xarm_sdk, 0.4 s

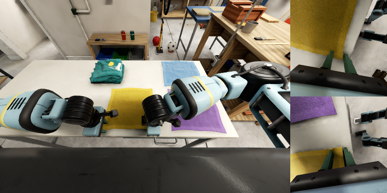R 335 -31 834, 7 0 -100, -100 0 -7, 32. L 333 199 835, 8 0 -100, -100 -1 -8, 32. Base. Head 0 55. Camera 184 0 1303, 57 0 -82, 0 -100 0
right.set_servo_cartesian([334.6, -31.0, 834.4, -175.9, 0.0, -89.8])
right.set_gripper_position(247)
left.set_servo_cartesian([332.5, 198.6, 835.3, -175.4, 0.1, -89.7])
left.set_gripper_position(245)
base.move(0.0, 0.0, 0.0)
head.move(0.0, 54.9)

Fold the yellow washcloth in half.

right.set_servo_cartesian([336.5, -31.0, 831.9, -175.3, 0.0, -89.8])
right.set_gripper_position(170)
left.set_servo_cartesian([334.4, 198.6, 833.3, -174.9, 0.2, -89.7])
left.set_gripper_position(168)
base.move(0.1, 0.3, 0.0)
